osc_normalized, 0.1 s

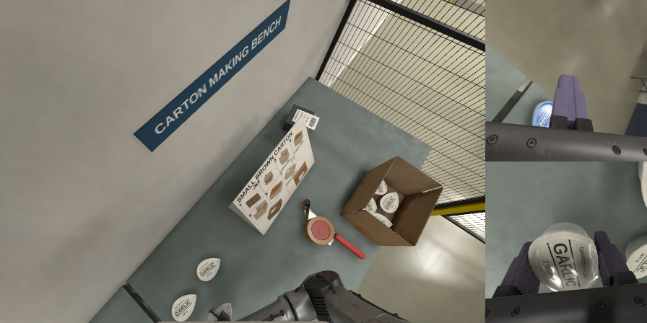R -38 79 950, 0 1 -100, 56 83 1, 62. L -361 -81 1097, -45 -58 -68, -88 14 46, 0. Base. Head 0 69. Camera 216 0 1766, 36 0 -93, 0 -100 0

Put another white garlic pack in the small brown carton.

[0.085, -0.142, 0.052, -0.004, 0.001, -0.007, -0.30, 0.000, 0.000, 0.000, 0.000, 0.000, 0.000, 0.99, 0.000, 0.000, 0.000, 0.000, 0.000]
